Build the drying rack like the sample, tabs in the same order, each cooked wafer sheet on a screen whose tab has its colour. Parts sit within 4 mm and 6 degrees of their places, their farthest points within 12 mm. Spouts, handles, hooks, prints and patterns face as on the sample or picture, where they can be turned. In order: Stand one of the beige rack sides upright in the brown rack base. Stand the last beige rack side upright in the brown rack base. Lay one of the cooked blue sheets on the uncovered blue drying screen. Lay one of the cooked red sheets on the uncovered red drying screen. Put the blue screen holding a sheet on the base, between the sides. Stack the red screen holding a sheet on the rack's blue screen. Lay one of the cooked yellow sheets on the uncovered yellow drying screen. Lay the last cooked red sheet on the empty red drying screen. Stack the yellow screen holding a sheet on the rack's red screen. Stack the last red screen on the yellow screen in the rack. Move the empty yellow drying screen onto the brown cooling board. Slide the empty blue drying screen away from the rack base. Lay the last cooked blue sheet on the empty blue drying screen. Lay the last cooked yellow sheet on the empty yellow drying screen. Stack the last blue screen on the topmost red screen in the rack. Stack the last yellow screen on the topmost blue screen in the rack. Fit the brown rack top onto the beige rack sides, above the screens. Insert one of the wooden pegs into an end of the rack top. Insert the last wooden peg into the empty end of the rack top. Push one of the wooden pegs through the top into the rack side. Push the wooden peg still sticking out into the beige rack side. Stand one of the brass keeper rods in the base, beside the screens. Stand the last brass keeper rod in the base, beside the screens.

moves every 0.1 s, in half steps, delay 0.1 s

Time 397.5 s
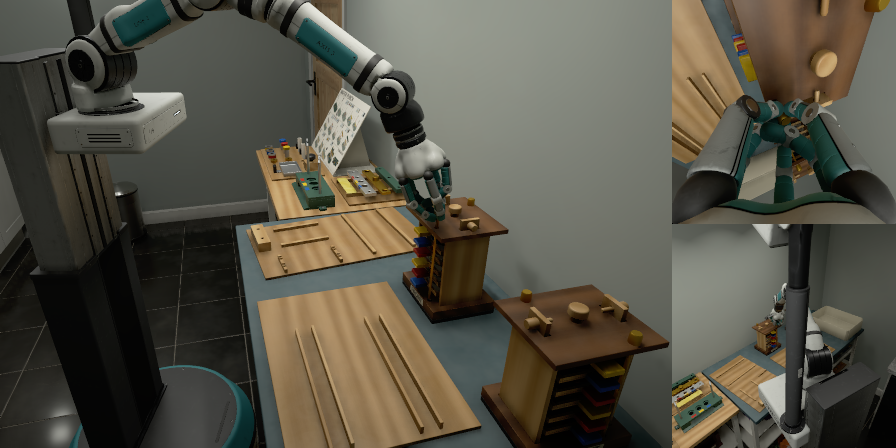C526 R548598468538592489558467426014t500486646i512497649m490487617r492511649l484497648e438493505

R498500499
R498502499500498500500
R498502499
R497504501
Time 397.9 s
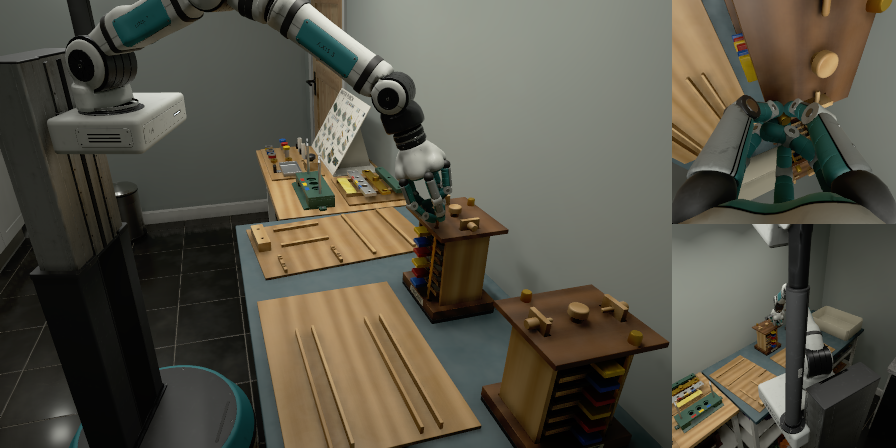C526 R548599467538592490559467426014t500486646i512497649m490487617r492511649l484497648e439493505

R497504501
R497504501
R498506499
R498508499
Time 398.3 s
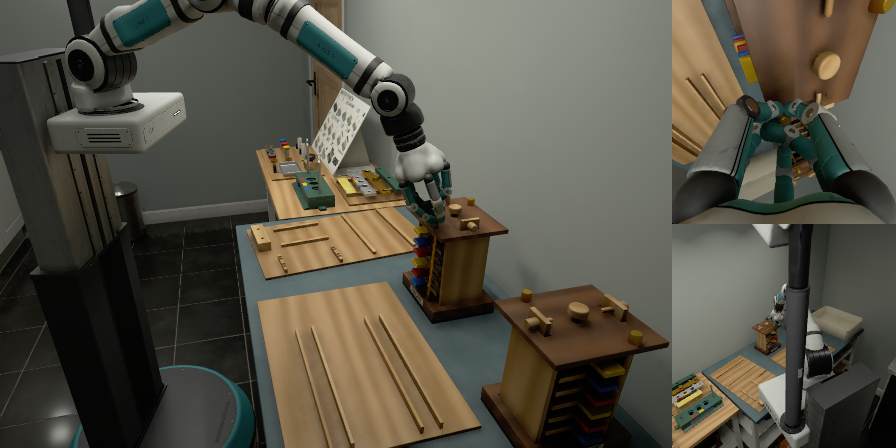C526 R548600468538592490559467426014t500486646i512497649m490487617r492511649l484497648e439494505

R498498499t500497501i497500497r502496497l500498499
Rt500496501i496500496r503495495l500496497
Rt500496501r503494495l499495498
Ri492502494r505493494l500496497
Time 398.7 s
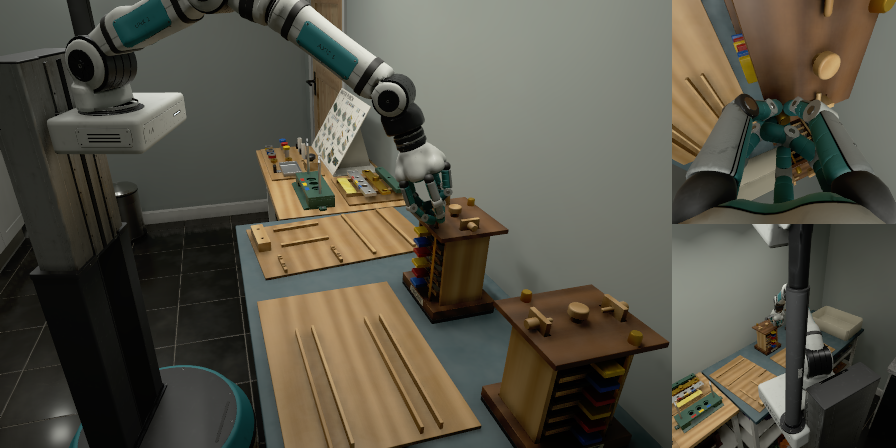C526 R548600467538592490559467426015t500482647i513495648m490487617r492510648l484494646e439494505

Rt500502499i489505493r508491493l501498499
Rt500506498i487507493r511491493l501502501
hold
R497498501
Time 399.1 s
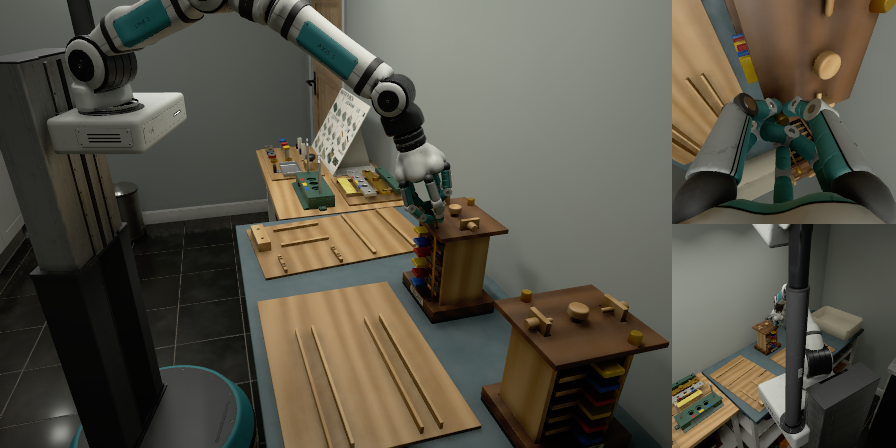C526 R548600467538592490559467426015t500483647i512495647m490487617r492510647l484492646e439494505

R496500500501502498500t500501500i497502499r503497499l501503501
R496502500i496503499r505495498l502504500
R496504500t500501499i493504498r507492496l503505500
R497506501t500502498i490505496r509489494l504504499
